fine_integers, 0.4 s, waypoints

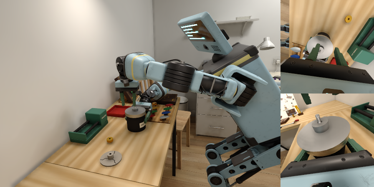R 569 262 51, 9 93 -35, 100 -10 0, 103. L 588 299 160, 0 0 -100, 99 14 0, 48. Base. Camera 264 1026 479, 32 -89 -32, -95 -31 -6
56907,26196,5142,-15535,-14085,-10754,10330,58781,29854,16046,-20544,-23762,-58,4802,0,0,0

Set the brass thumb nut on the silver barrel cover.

56978,26195,5136,-15544,-14067,-10748,10226,64591,40908,13016,-15200,-27424,-37,4802,-2,-1,0
